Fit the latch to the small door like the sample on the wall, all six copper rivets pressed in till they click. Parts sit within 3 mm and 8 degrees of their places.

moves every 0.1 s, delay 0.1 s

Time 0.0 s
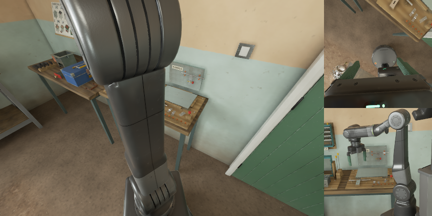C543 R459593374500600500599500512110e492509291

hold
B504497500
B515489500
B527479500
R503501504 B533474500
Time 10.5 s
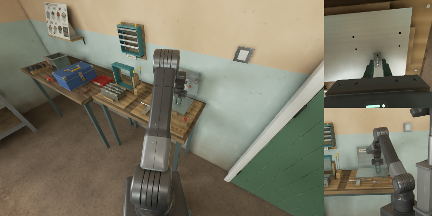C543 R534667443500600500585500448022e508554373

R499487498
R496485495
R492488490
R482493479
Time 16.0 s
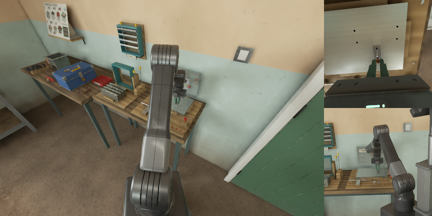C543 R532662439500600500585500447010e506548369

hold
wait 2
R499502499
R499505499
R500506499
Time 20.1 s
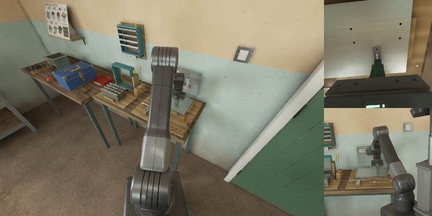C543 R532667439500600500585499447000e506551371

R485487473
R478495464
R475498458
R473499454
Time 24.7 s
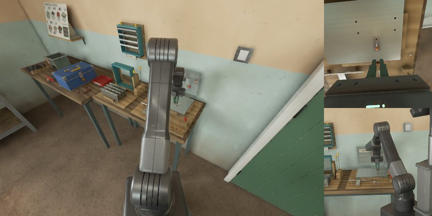C543 R530656436500600500585500448009e504542363

R518512531
R512515520
R506511510
R502506503
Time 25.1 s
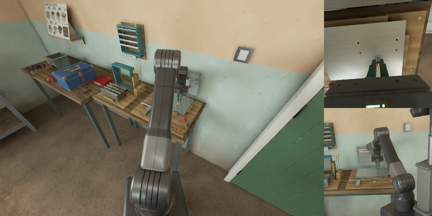C543 R537662447500600500585500448009e509554373

R500502500
hold
hold
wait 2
R499502497
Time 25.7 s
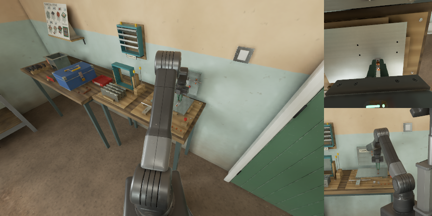C543 R538663448500600500585500448009e509556374

R499505495
R499506496
R499505498
R499506499
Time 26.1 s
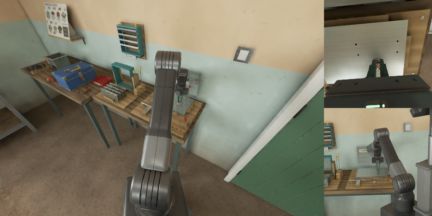C543 R538665447500600500585500448009e509556374

R499505500
R499503500
hold
hold
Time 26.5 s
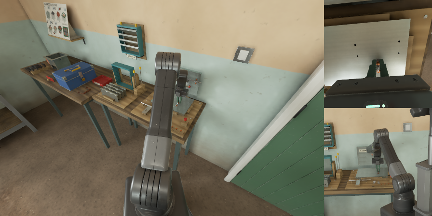C543 R537667447500600500585500448009e509557375

hold
R499502499
R499504499500500500510
R499503500
hold
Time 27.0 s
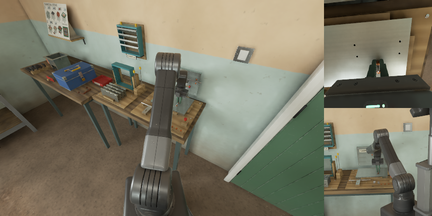C543 R537668447500600500585500448010e509558375

R499500499
R499499499
R500494499
R500490500500500499481
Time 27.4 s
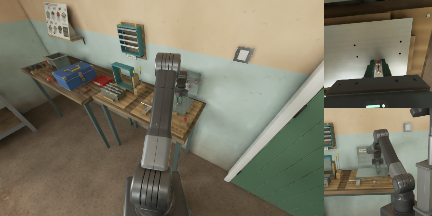C543 R537668448500600500585500448019e509558375

R500492499
R499496499
hold
hold
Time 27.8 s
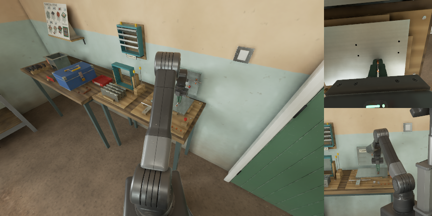C543 R537666448500600500585499448000e509557375

hold
R500500499
R500503499
R499507499
R499510499
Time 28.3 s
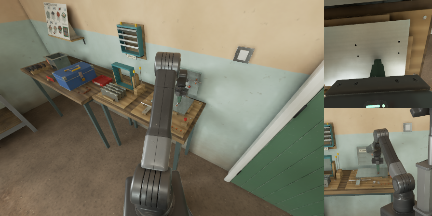C543 R537668448500600500585499448000e509558375

R499512499
R499516499
R499519499
R499519499
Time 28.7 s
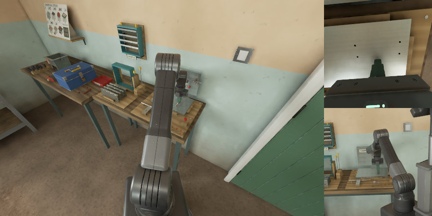C542 R538668449501600500585500448000e509559377

hold
hold
R499513499
R499505499
R498491499
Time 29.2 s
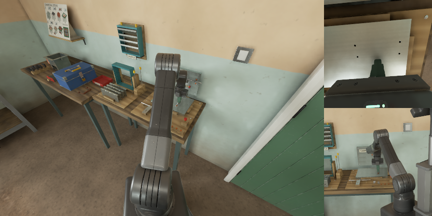C543 R537668448501600500585499448000e509558376

R494477498500500500540
R482473495501500500540
R469482491501501500540
R457492488500500500540
